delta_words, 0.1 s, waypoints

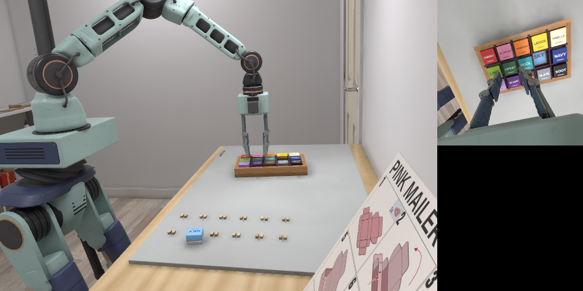R 98 318 1180, 0 100 1, 99 0 -13, 44. Base. Camera 401, -2 24 97, 100 8 0

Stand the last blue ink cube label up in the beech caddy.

R left 22 up 9 near 54 tipaway 0 B500499500
